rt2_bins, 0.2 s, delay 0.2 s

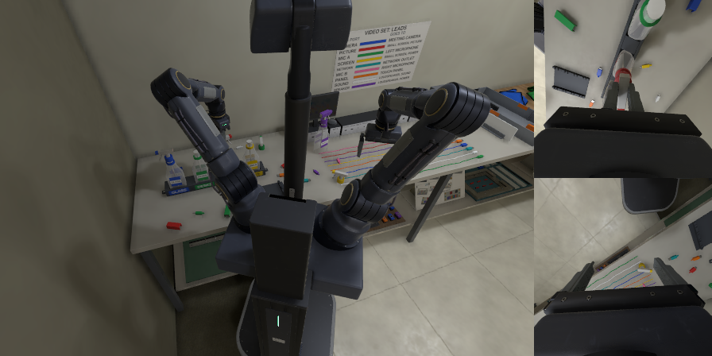R 332 -252 319, 0 0 -100, 0 100 0, 110. L 412 398 244, 0 0 -100, 68 74 -1, 16. Base. Camera -536 -69 970, 70 20 -69, 24 -97 -3

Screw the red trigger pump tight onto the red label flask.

0 128 128 128 128 128 128 0 128 128 128 128 128 44 235 128 128 128
